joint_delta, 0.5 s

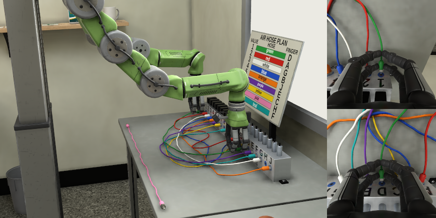R joints -3 29 2 60 144 111 58, 590 -167 847, 0 0 -100, 1 100 0, 0, tips 18 -7 144, 18 4 143, -18 11 145, -18 -11 145. L joints 16 27 25 31 150 99 43, 593 341 846, 0 0 -100, 1 100 0, 0, tips 18 7 144, 18 -6 144, -18 -12 145, -18 11 145. Torso joints 814. Base. Camera 27 -1530 1429, 20 94 -28, 97 -22 -4

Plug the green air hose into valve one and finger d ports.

R502539485456514472512500t500515491i500479487m500471484r500529484 L497555455469512473515500t500484491i500524486m500529484r500471484 B500500500
